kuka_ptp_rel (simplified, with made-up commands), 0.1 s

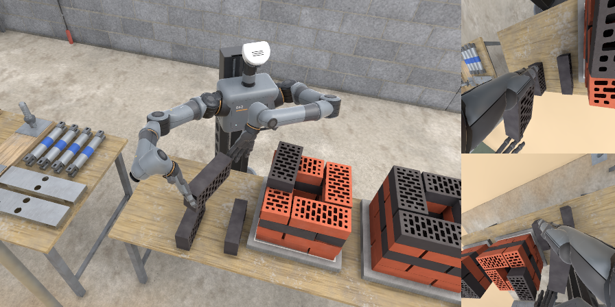R joints 76 84 -61 54 -47 104 -92, 578 -357 520, 3 97 -25, 6 -25 -97, 29, tips 58 103 74, 33 143 97, 6 153 101, -23 154 82. L joints 104 37 -68 95 -82 71 86, 462 -154 456, 78 -28 -56, 63 33 70, 28, tips 58 -103 74, 33 -143 96, 6 -153 102, -22 -145 96. Torso joints 558. Base. Camera 1295 -532 1455, -65 24 -72, 30 95 5

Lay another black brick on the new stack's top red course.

R: PTP_REL {A1 1.32, A2 0.26, A3 0.68, A4 1.00, A5 -0.16, A6 -1.13, A7 3.75}
R: GRIP(28.5)
L: PTP_REL {A1 0.36, A2 1.29, A3 1.15, A4 -1.29, A5 1.43, A6 1.84, A7 -4.56}
L: GRIP(27.6)
